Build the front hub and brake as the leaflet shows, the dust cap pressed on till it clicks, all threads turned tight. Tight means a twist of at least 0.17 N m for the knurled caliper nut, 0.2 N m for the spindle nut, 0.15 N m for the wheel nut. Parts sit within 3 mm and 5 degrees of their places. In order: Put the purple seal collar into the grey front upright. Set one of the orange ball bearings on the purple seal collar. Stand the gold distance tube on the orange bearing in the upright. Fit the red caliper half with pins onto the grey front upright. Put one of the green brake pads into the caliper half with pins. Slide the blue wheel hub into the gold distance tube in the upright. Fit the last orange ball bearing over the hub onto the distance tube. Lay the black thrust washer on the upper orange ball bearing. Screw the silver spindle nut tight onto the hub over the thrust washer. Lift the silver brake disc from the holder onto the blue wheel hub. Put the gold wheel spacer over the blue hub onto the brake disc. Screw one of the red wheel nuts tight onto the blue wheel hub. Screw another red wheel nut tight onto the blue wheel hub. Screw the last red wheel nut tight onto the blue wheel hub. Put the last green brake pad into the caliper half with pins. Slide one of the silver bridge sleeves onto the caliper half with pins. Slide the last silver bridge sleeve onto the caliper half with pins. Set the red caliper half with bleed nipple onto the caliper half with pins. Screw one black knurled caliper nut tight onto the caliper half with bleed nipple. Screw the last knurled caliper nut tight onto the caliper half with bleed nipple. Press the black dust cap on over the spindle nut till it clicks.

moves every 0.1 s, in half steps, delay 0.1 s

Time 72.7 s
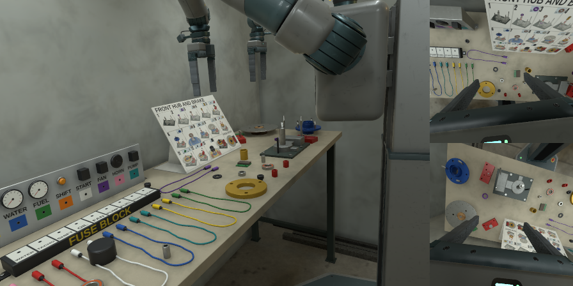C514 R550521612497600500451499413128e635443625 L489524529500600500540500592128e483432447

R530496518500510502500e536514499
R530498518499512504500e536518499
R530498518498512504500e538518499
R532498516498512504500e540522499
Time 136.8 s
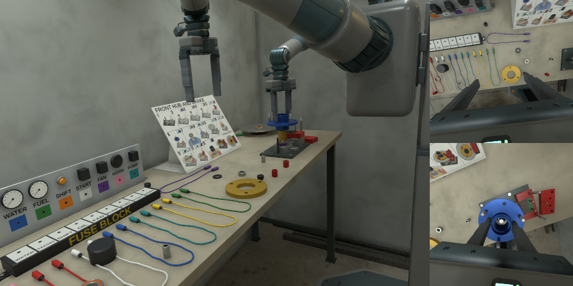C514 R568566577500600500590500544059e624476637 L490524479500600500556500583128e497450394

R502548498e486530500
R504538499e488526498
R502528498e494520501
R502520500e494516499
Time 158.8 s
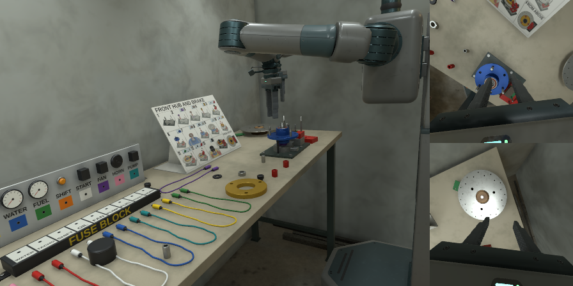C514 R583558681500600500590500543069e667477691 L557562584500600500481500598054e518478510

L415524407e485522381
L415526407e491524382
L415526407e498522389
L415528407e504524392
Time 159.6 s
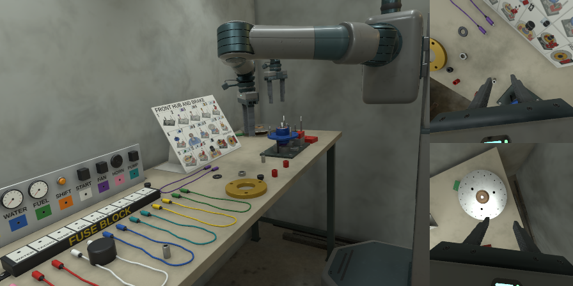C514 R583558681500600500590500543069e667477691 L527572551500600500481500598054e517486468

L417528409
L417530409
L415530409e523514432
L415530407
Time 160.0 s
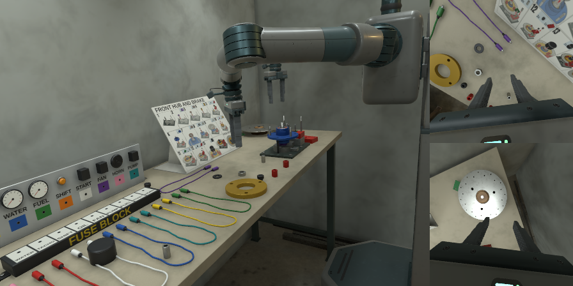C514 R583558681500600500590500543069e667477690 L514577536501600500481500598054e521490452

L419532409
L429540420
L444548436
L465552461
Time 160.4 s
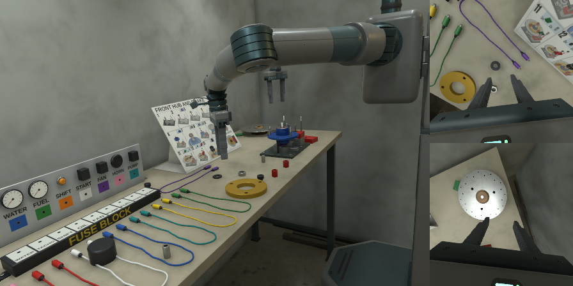C514 R583558681500600500590500543069e667477691 L498584518501600500481500598054e525493441

L484548482
L497530496
L502512500
hold
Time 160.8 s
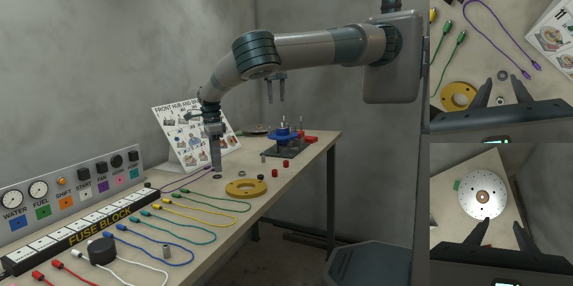C514 R583558681500600500590500543069e667477691 L493593513501600500481500598054e526497440

hold
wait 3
L504498501
L504498502
hold
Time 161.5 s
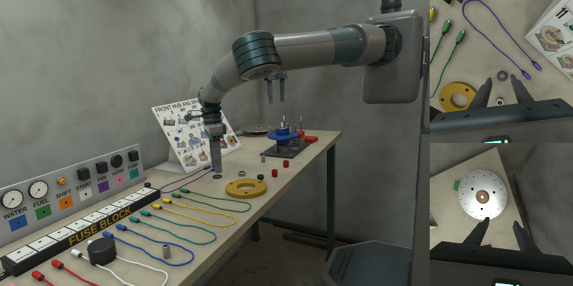C514 R583558681500600500590500543069e667477691 L493593514500600500481500598054e526497440

hold
hold
L502512500
L500526502
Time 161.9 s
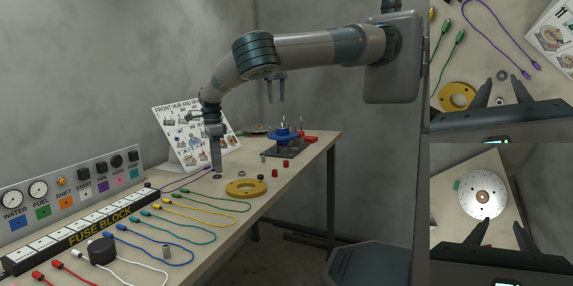C514 R583558681500600500590500543069e667477691 L493593514500600500481500598054e526497441

L500536502
L498534502e494510513
L500524500e495502511
Le497502508
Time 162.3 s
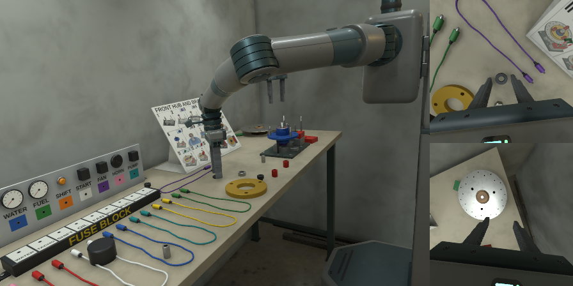C514 R583558681500600500590500543069e667477691 L493600514500600500481500598054e525499442

hold
hold
L502498500
L502498500502500500460
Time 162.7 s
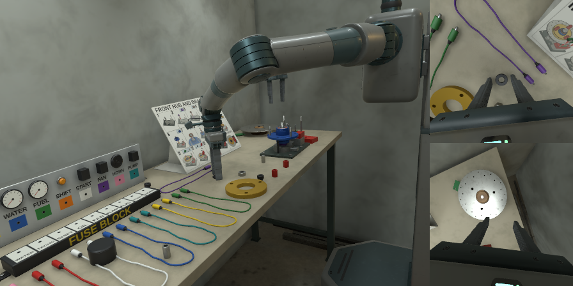C514 R583558681500600500590500543069e667476691 L493600514500600500481500598054e525499443

L502498500502500500460
L502498500500500500460
L502498498500500500490
L502494500500500500490
L502476500500500500490
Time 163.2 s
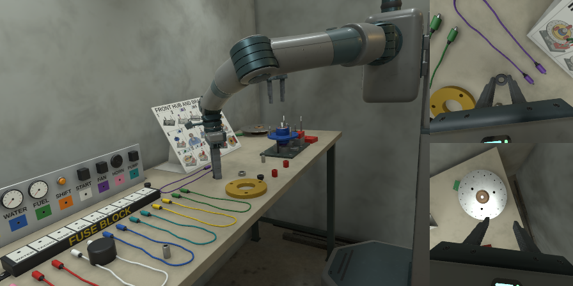C514 R583558681500600500590500543069e667476691 L493600514500600500481500598034e525499443

L504452501
L506422503
L515400508
L541404529e499460504
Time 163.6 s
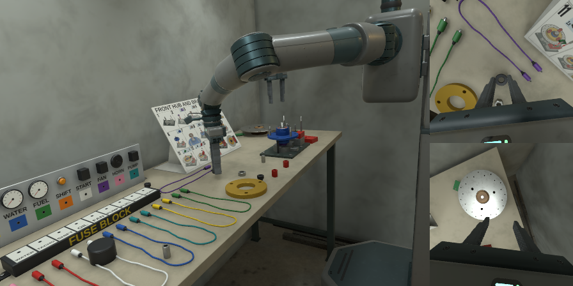C514 R583558681500600500590500543069e667476691 L493594515500600500481500598034e526497441

L570422553
L592444572
L601458581
L604466584
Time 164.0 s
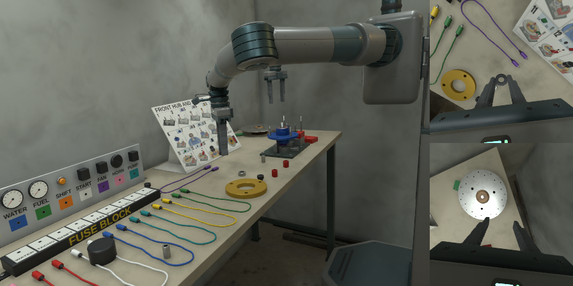C514 R583558681500600500590500543069e667477690 L503579522500600500481500598034e525491443

L604470584e473484571
L607470582e473476583
L607468582
L607468582
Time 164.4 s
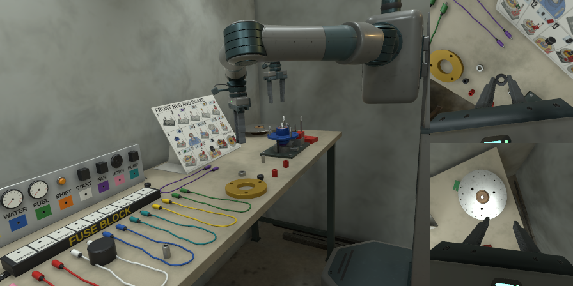C514 R583558681500600500590500543069e667476691 L521574538500600500481500598034e520488454

L604468584
L604468584
L604470584e489474620
L605470582
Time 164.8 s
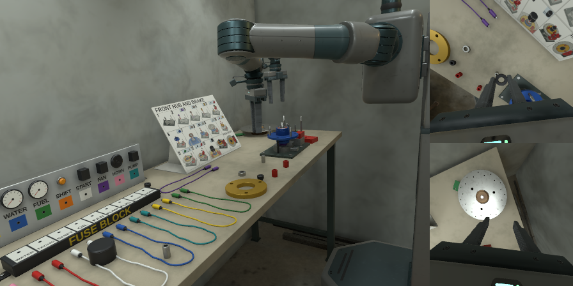C514 R583558681500600500590500543069e667477691 L539568553500600500481500598034e516484473

L605470582
L603474580
L595482575
L575496558e514492597
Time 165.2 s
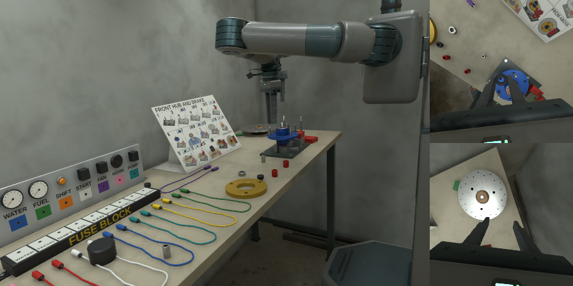C514 R583558681500600500590500543069e667477690 L555564566500600500481500598034e516479496

L554508539
L530510520
hold
hold
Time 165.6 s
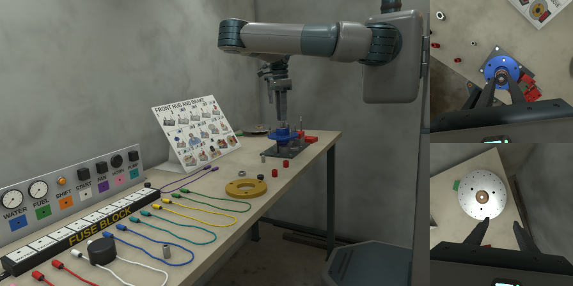C514 R583558681500600500590500543069e667477691 L568564577500600500481500598034e518478510

hold
hold
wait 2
L499500496
hold
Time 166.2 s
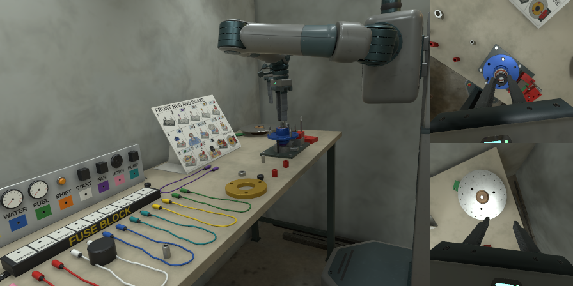C514 R583558681500600500590500543069e667477691 L568564577500600500481500598034e518478511

hold
hold
hold
L501508496
L501516496
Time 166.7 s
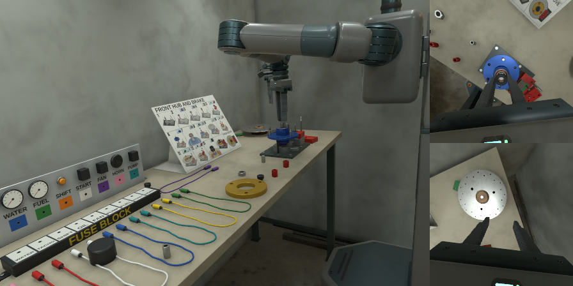C514 R583558681500600500590500543069e667477691 L568564577500600500481500598034e518479510

L501526496
L500528498
L500530498
L500528498
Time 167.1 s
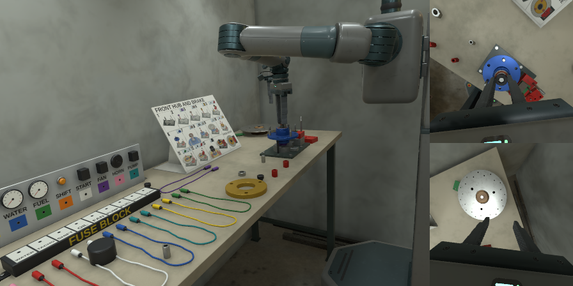C514 R583558681500600500590500543069e667477691 L568568577500600500481500598034e518481511

L500518498
hold
hold
hold
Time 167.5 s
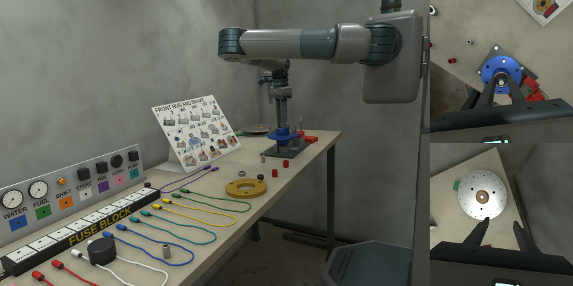C514 R583558681500600500590500543069e667477691 L568572577500600500481500598034e518484511

L502498496500500500512
hold
hold
hold
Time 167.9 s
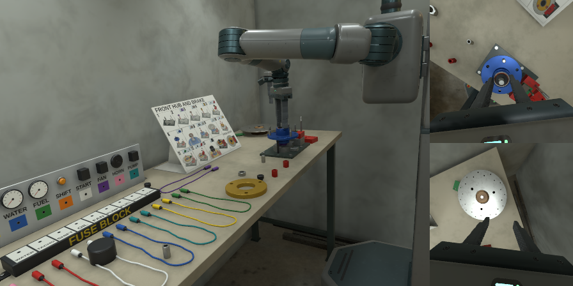C514 R583558681500600500590500543069e667477691 L568572577500600500481500598046e518484511

hold
L500500498
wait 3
L500478498
L499458496502498500500
L486442480502490500500
L471444458500480500500
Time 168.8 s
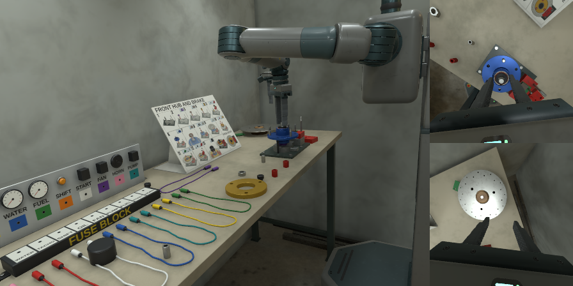C514 R583558681500600500590500543069e667477691 L567568576500600501480500598046e518483510

L448470433500466500500e490480408
L430502415500454500500e488502386
L422526403500448500500e490522372
L420536401500446500500e497530369
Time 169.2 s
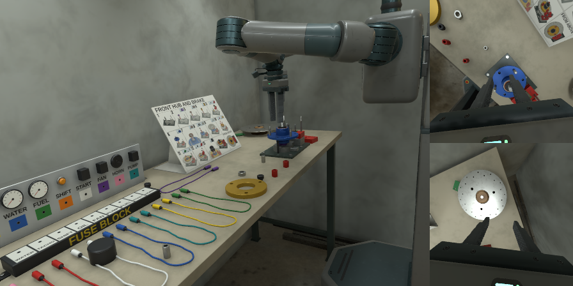C514 R583558681500600500590500543069e667476691 L558564565500600501460499591046e516478496

L422538401500448500500e504532372
L424538402500448500500e512532374
L424538402498448500500e517532379
L422538401498446502500e523530384
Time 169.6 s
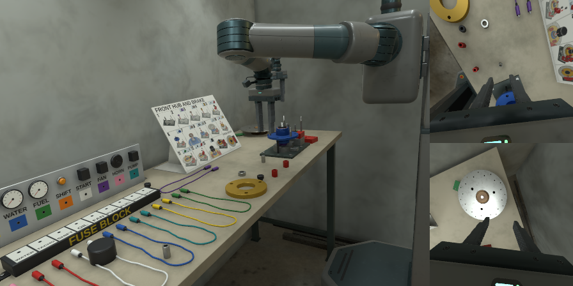C514 R583558681500600500590500543069e667477691 L544571548500600501432500574046e517484471

L422538403500446502500e529528385
L422538403500448502500
L422538403500448500500
L423540406500448500500
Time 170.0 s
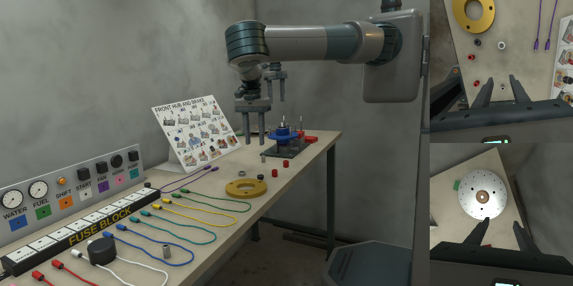C514 R583558681500600500590500543069e667476691 L530578530500600501412500548046e522489450

L427540410500452502500
L435542421498458502500
L458544446498472502500
L481544473
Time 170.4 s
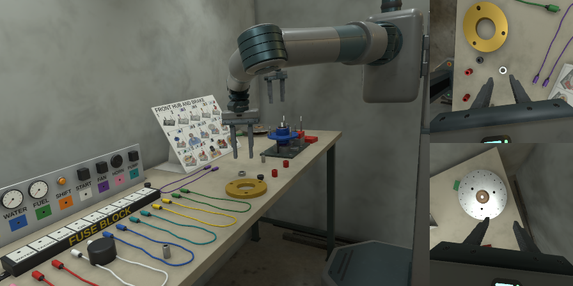C514 R583558680500600500590500543069e667476691 L517586515500600500402500521046e529494435

L497532492500496502500
hold
L502502500
L502498500
